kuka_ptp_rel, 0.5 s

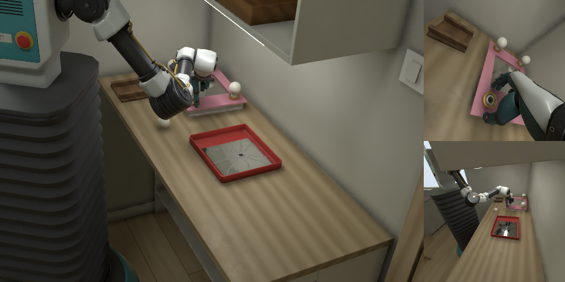R joints -5 38 99 46 -56 -14, 422 -391 62, 0 0 -100, 95 30 0, 64, tips 15 7 124, 24 86 125, 6 86 125, -10 41 66, -21 39 60. Torso joints 431. Base. Camera -1297 -669 1033, 83 10 -55, 16 -99 6

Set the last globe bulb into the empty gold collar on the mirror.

PTP_REL {A1 -15.41, A2 6.66, A3 14.32, A4 -8.14, A5 6.60, A6 38.97}
GRIP(62.2)
SET_thumb({thumb_x 0.0, thumb_y 1.4, thumb_z 0.0})
SET_index({index_x 0.0, index_y -1.2, index_z 0.0})
